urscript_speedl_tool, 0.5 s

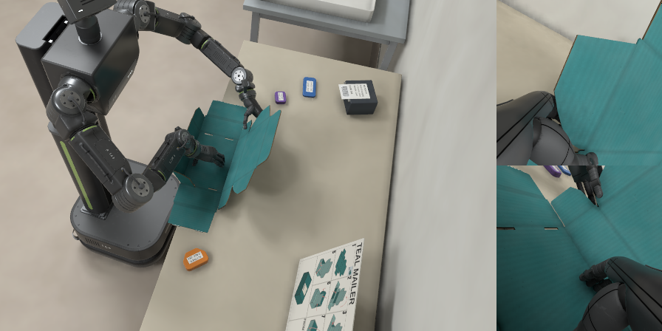R -60 1560 1005, 1 100 0, 98 -1 20, 81, tips 13 -11 103, 18 89 104, 3 90 105, -10 90 102, -23 87 86. L 93 1487 1109, -32 33 -89, -93 -30 23, 30, tips 13 -20 104, 18 -62 105, 4 -63 105, -10 -62 103, -24 -64 92. Base. Camera 2373, 5 84 54, 100 -6 0

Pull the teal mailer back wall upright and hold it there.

speedl(in_tool([0.001, 0.000, 0.000, 0.00, 0.00, 0.00]), a=5) # right
rq_move(0) # right
set_thumb([0.000, 0.000, 0.000]) # right
set_index([0.000, 0.000, 0.000]) # right
set_middle([0.000, 0.000, 0.000]) # right
set_ring([0.000, 0.000, 0.000]) # right
set_little([0.000, 0.000, 0.000]) # right
speedl(in_tool([0.001, -0.001, 0.028, 0.00, 0.00, 0.00]), a=5) # left
rq_move(206) # left
set_thumb([-0.001, -0.003, 0.001]) # left
set_index([0.001, 0.006, 0.001]) # left
set_middle([0.000, 0.007, 0.001]) # left
set_ring([0.000, 0.000, 0.000]) # left
set_little([0.000, 0.000, 0.000]) # left
set_base([0.000, 0.000, 0.000])
